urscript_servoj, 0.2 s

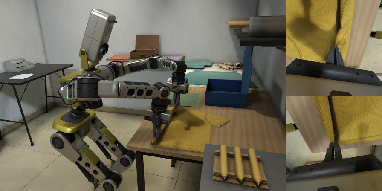R joints 115 39 -119 90 -66 82 -46, 466 -211 807, -11 0 -99, 99 0 -11, 4. L joints 100 21 -92 76 102 -96 -49, 499 88 840, -6 0 -100, -97 24 6, 3. Torso joints 220. Base. Camera 704 -1042 1307, -31 89 -34, 95 32 -4
servoj([2.0095, 0.6795, -2.0792, 1.5773, -1.1470, 1.4379, -0.8065]) # right
rq_move(245) # right
servoj([1.7486, 0.3703, -1.6000, 1.3241, 1.7731, -1.6811, -0.8482]) # left
rq_move(247) # left
set_torso([0.220])
set_base([0.000, 0.000, 0.0000])

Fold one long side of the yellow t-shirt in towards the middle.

servoj([1.9883, 0.6554, -2.0756, 1.5227, -1.1271, 1.4603, -0.8359]) # right
rq_move(252) # right
servoj([1.7393, 0.3353, -1.6280, 1.2351, 1.7839, -1.6708, -0.9719]) # left
rq_move(251) # left
set_base([0.000, 0.000, 0.0001])
